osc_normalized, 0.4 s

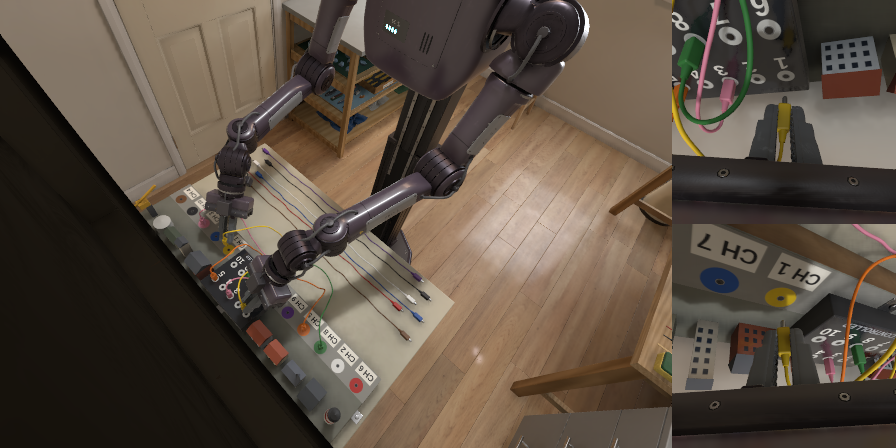R 584 -120 896, 52 33 -79, -54 84 0, 11. L 658 77 923, 59 -17 -79, 29 96 0, 11. Base. Camera 738 342 1661, -45 -32 -84, -70 71 10

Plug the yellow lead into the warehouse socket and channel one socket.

[0.002, -0.008, -0.085, 0.000, 0.000, 0.000, 1.00, -0.003, -0.003, -0.080, 0.000, 0.000, 0.000, 1.00, 0.000, 0.000, 0.000]
